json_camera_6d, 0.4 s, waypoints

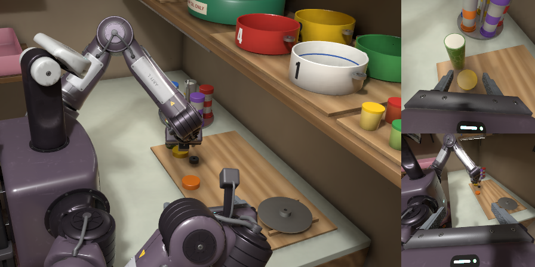R 3 126 787, -22 -15 96, 97 -7 22, 110. L -64 32 1496, -11 26 96, 99 0 12, 69. Base. Camera 827, 5 -87 -50
{"right": {"position": [0.003, 0.126, 0.787], "rotation": [-0.033, -0.986, -0.163, 0.974, -0.068, 0.216], "gripper": 0.110}, "left": {"position": [-0.064, 0.032, 1.496], "rotation": [-0.032, -0.966, 0.256, 0.993, -0.002, 0.118], "gripper": 0.069}, "base": [0.000, 0.000, 0.000]}

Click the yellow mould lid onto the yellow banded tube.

{"right": {"position": [0.003, 0.126, 0.787], "rotation": [-0.033, -0.986, -0.163, 0.974, -0.069, 0.216], "gripper": 0.110}, "left": {"position": [-0.065, 0.051, 1.507], "rotation": [-0.032, -0.966, 0.256, 0.993, -0.001, 0.118], "gripper": 0.062}, "base": [0.000, 0.000, 0.000]}
